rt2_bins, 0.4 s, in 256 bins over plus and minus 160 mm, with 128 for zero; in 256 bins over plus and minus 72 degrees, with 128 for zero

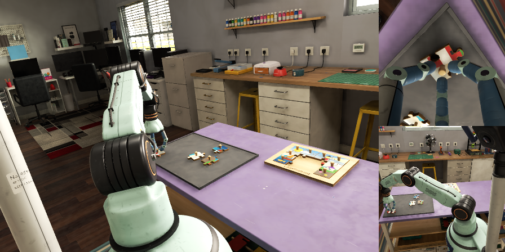R 463 -438 855, -4 3 -100, 19 -98 -3, 22, tips 0 -19 146, 17 10 146, -16 10 147. Base. Camera -530 262 1379, 69 -64 -34, -71 -69 -13

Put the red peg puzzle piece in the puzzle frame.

0 128 128 128 128 128 128 236 128 133 128 124 126 128 132 126 127 128 128 128
